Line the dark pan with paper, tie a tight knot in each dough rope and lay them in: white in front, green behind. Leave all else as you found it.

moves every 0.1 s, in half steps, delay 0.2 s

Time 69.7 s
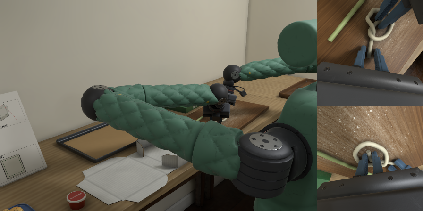C520 R569649619472595487539499408013e710582625 L563648600509582557599500483023e451588504

R500496497500500500497 L500498497500500500497
hold
L500498497500500500497
hold
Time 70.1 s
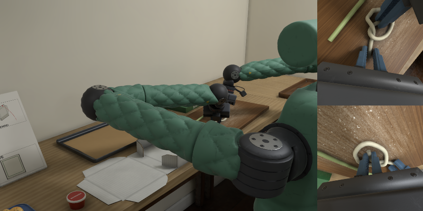C520 R569649619471595487539499408009e710582625 L563648600510582557599500483017e451588504

L500498497500500500497
hold
L500498497500500500497
hold
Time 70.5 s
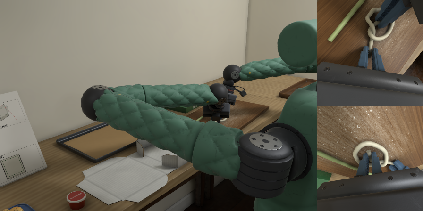C520 R569649619471595487539499408009e710582625 L563648600510582556599500483012e451588504

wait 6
R498496496
hold
hold
hold
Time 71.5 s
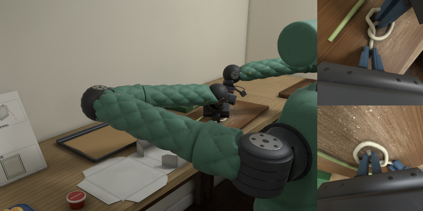C520 R569649618471595487539499408009e710582625 L563648600510582556599500483009e451588504

R501472498 L502492497
R503448500e497484498 L502486497
R503434500e498478496 L500482497
R503436502502496501500e495480496 L496480495500502500500
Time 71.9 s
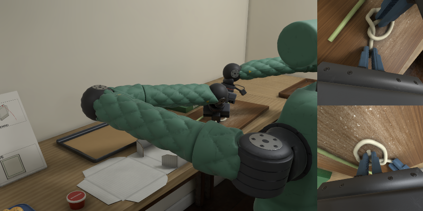C520 R569644619471595487539499408009e710580624 L563647600510582556599500483009e451588504

R502458514500478500500 L480474490500514500500
R501484526500460500500 L462468487502530501500
R502498531500448500500 L451466486500538500500
R504500532501446498500 L449466485500540500500e461498434
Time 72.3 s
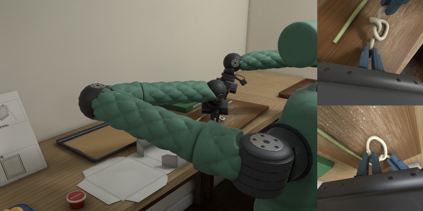C520 R569636622473595483552500414009e710578624 L559643599515582555596501473009e447586498

R505498531500446500500 L451466482501540498500e466502438
R503498530500450500500 L454468481501536498500
R496500532500468500500 L453482486500524500500
R488504536 L453496490
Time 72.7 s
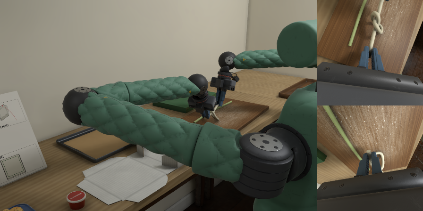C520 R570636629481595475580500440009e706579626 L549636596530582549585500448009e440585484

R483504537 L453504493
R485502534e467494511 L454502491
R494500525503500500500 L467500488
R504496515 L482498484
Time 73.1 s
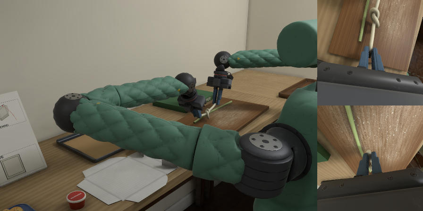C520 R567638637483595473583499444009e701579628 L539637595532582548583500444009e436588476

R511496513 L493496482
R512496511 L493496482
R507496508 L492498487
hold
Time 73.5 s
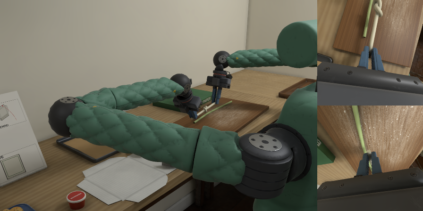C520 R568638639483595474583500445009e702579628 L537637593532581548583501444009e435589473

hold
hold
R471484489 L459484478e488496466
R437472471 L423472463e478492432
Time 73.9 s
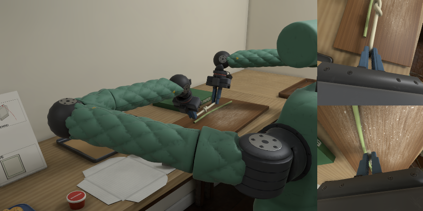C520 R568638640483595473583500445009e702579628 L536637593532581549583500444009e434589472

R414468459 L395470453497500500500
R408474457503504500500 L391478452497502500500
R403486456503506500500e401476520 L390488454496504502500
R405494458501506498500e397476516 L393494457498506503500
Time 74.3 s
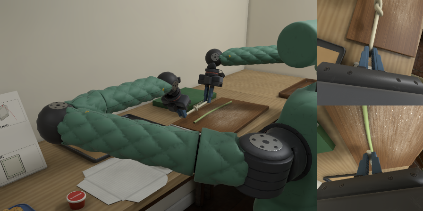C520 R552633632482595474583500444009e687575631 L519632586533581548583500444009e429589455

R404496455501506498500e393478514 L391496455498506503500
R399496451503506500500e387486512 L387498452499506502500
R398494450502508501500e391484507 L388496453499506502500
R397496447502508501500e386488504 L388498453497506500500
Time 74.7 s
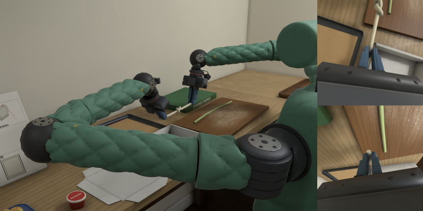C520 R532632623482595475580499441009e669569633 L498632578535581547580501440009e426593437

R401496452502506501500e387488499 L391496455497506500500
R399498451500506500500e385490495 L392498458499506502500
R402498451500506500500e385492491 L395498458
R401498450502506501500e383496487 L395496458499504502500
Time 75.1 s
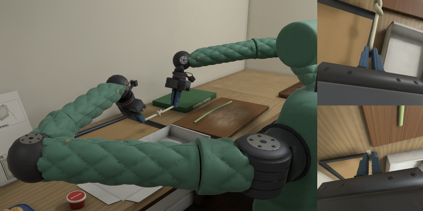C520 R510632612481595475578500437009e648565633 L475632569537582545577500436009e426596422

R401498450502508501500e386500483 L396496459499506502500
R405504453e390506481 L401502462500506500500
R417522457500506500500e399516483 L413520466500506500500
R435542467e418526487 L431540472
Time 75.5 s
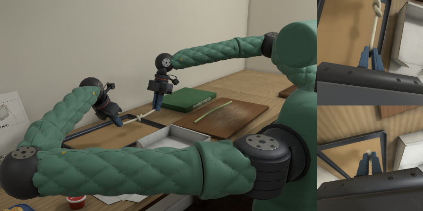C520 R490633602480595477575500434009e627563629 L453632560538582543575500434009e426599411

R463562480e439540495 L461562486499502502500
R489570492e466544502 L488570496
R501564498e475540504 L503566500
R503548500499502502513 L503546500499500502513
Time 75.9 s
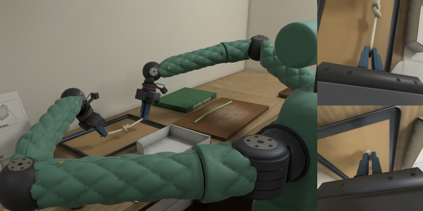C520 R481645598480595477574499432009e616568628 L443644557539582542573500432009e427604407

R502524497 L502524497
R502506497502500501500
hold
R503498500
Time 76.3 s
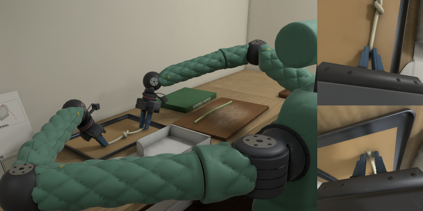C520 R480652598479595477573500432022e615571629 L443651556539582542573500432009e427606407

hold
hold
R503496500
hold
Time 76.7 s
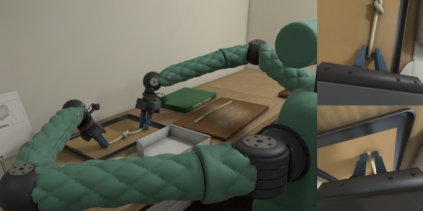C520 R481652598479595477573500432022e615571629 L443651557539582542573500432022e427606407

L503496500
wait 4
R504498501 L504496501
R506498502
hold
hold
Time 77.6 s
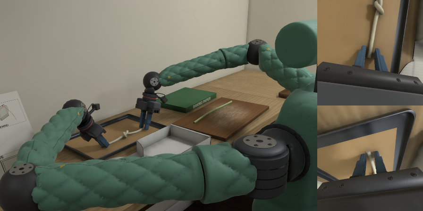C520 R481652598479595477573500432022e616571629 L443651557539582542573500432022e427606407

hold
R506456505 L500468497
R513414509 L496440495
R529396521e521464495 L499422492502500501500
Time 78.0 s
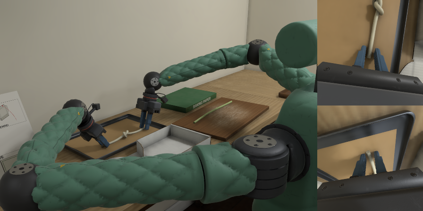C520 R481650598479595477573500432022e616570629 L443650557539582542573500432022e427605407

R546412531501500498500 L505424494
R567440547504498495500 L518430499e498480516
R586472558505498494500 L534438508500502500503e497478528
R598492566505498494500 L554452515500504500500e496486532
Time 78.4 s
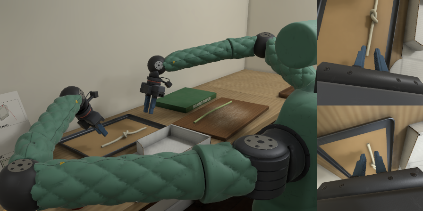C520 R490632605480596479574500432022e627562629 L443635555538582542573501432022e427601406

R604500568506498495500 L569466518500506500500e496492539
R602500567506496495500 L576476518500506500500e496496539
R599500565506496495503 L577482519500506500500e496494539
R597502564505498494500 L575486520
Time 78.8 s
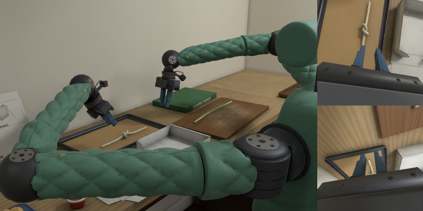C520 R510632619484597482575500434022e645562632 L456628559540582541571500430025e426598411

R599500565506498495500 L576486521500504500500
R599500565506498495500e568512502 L577486519498506499500
R602500567506498495500e570510499 L579486521500506500504
R602502567505498494500e566514498 L579484521500506500500
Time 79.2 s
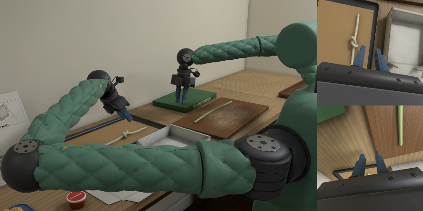C520 R529632632488598486576500435025e663565632 L471625563541582539569500427025e426596418

R600504566505498494500e564520497 L576486521501504498505
R600500566506498495500e564518494 L578484522501506498500
R599500565506496495500e559520494 L576486521500506500500
R599500565506498495500e559516491 L576486518500504500500
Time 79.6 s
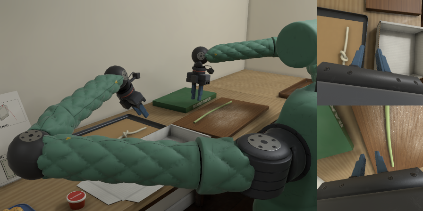C520 R550633646491599489577500436025e680567631 L487623568543582538566500425030e426593428

R597500564506498495503 L576486518500504500500
R597500564506498495500 L576486518500506500500
R599500565508498493500 L575486520500506500504
R597502564508498493500e545518489 L573486519500504500500e510488561
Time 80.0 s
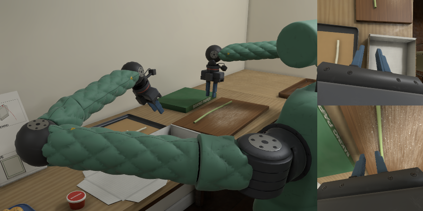C520 R570634660495600493578500438028e695571628 L503620573544582536563500422030e427590439

R597500564506496495500e544514487 L574486517501504498500e512486561
R597498564506496495500e542516486 L577484517501506498500e513486567
R591498559506498495500e535518489 L570488516500506500500
R557498537 L545490510
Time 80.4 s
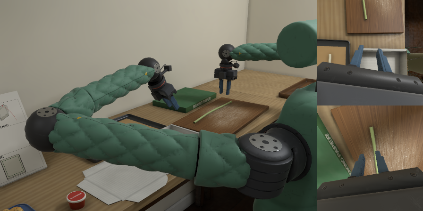C520 R590635674498600498580500439028e708575624 L518618577546582535560500420034e429586450

R521498513
hold
hold
hold
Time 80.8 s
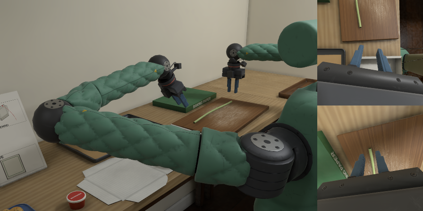C520 R598635680500600499580500440028e711577623 L524617579546582534559500420034e430585455

hold
R501496496
R499496494
hold
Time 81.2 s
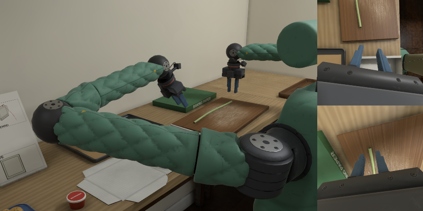C520 R598635680500600499580500440028e712577623 L524617579546582534559500419034e430585455

hold
hold
hold
R493532490501502498500
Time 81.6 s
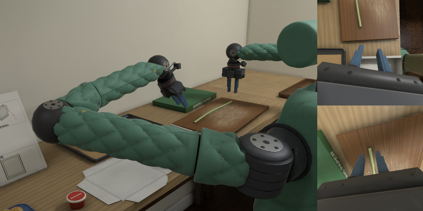C520 R597635679500600499580500440028e712577623 L524617579546582534559500419034e430585455

R486564485501504498500
R488574486
R493556492502502501500e483510510
R499526494
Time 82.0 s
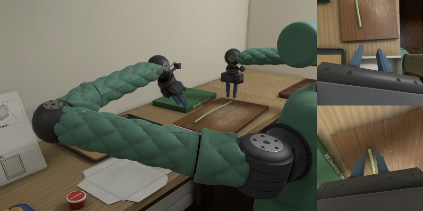C520 R596646678501600500579499438028e710580624 L524617579546582534559500419034e430585455

R501504496
hold
R500496497500500500497 L500498497
hold
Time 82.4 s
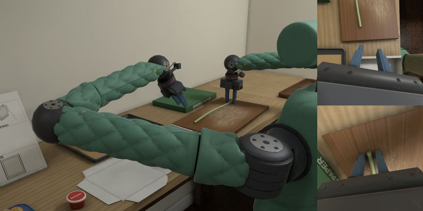C520 R595650677500600500578500438028e710580624 L524617579546582534559500419034e430585455

hold
R501496498500500500497
hold
R500496497500500500497
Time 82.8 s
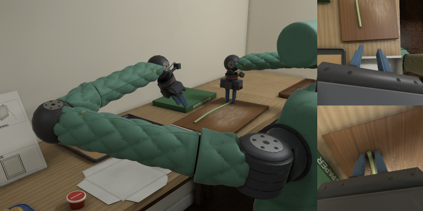C520 R595650677500600500578500438022e710580624 L524617579546582534559500419034e430585455

hold
R500496497500500500497
hold
R500496497500500500497
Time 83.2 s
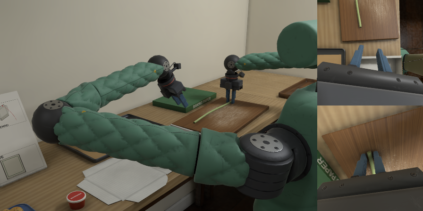C520 R595650677500600500578500438016e710580624 L524617579546582534559500419034e430585455

hold
R500496497500500500497
hold
R501496496500500500497
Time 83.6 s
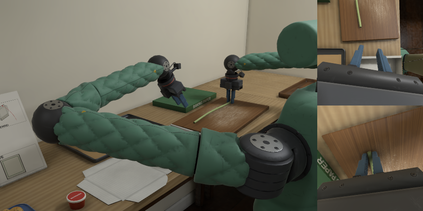C520 R595650677500600500578500438010e710580624 L524617579546582534559500419034e430585455

hold
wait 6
R497494498
hold
R500496497
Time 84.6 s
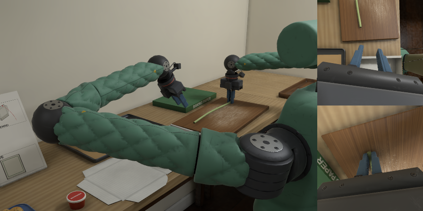C520 R595650677500600500578500438009e710580624 L524617579546582534559500419034e430585455

hold
R498490496502498501500
R487460491502486501500
R471430486500474500500
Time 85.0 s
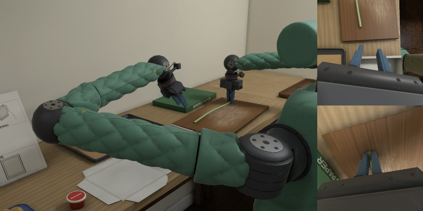C520 R595650677500600500578500438009e710580624 L524617579546582534559500419034e430585455

R448420479501468498500
R426430476501468498500e427462521
R408442473500470500500e413460523
R401452472500470500500e405466525
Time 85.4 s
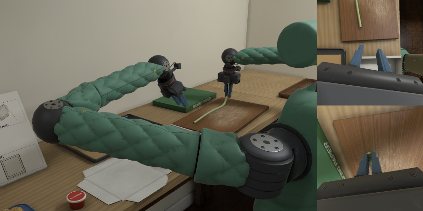C520 R588637675500600500588500453009e703574626 L524617579546582534559500419034e430585455

R399460466500472500500e402470522
R401468455500474500500e404474519
R408482440500476500500e411480517
R411496428500478500500e417490516
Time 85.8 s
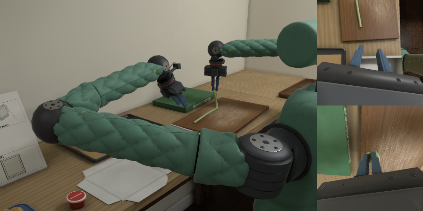C520 R568629669500600500596500472009e687567629 L524617579546582534559500419034e430585455

R418508423500482500500e422492512
R424510417499486502500e426494510
R438510412499498502500e435494507
R451512407500510500500e445492504
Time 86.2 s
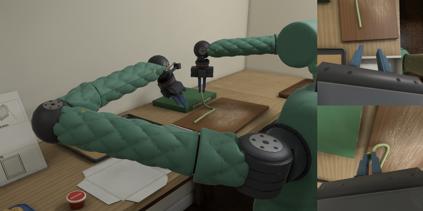C520 R549629654501600500599499487009e673564631 L524617579546582534559500419034e430585455

R466514404500520500500e456492503
R476512403500528500500e464492501
R490512411500536500500e476492500
R501510421500540500500e481492499
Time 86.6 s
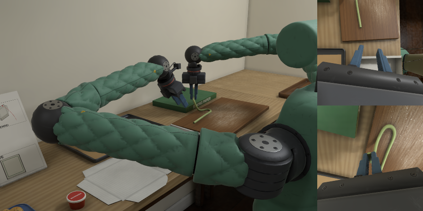C520 R540632635500600500598500478009e666561631 L524617579546582534559500419034e430585455

R511508434499540502500e491494499
R516506445499538502500
R521506454500538500500
R525504459500540500500
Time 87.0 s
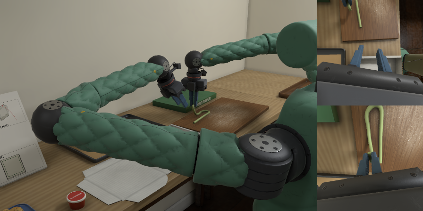C520 R541635621500600500588500453009e666558630 L524617579546582534559500419034e430585455

R531504468500538500500
R534506473500538500500
R539508481500538500500e521502498
R543510489500538500500e527502497
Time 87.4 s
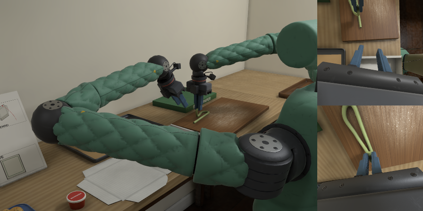C520 R546636613500600500571500430009e671557629 L524617579546582534559500419034e430585455

R548516503500530500500e533512499
R547524514500518500500e536522502
R537528527498500499500e526528504
R526530536498484499500e514530508
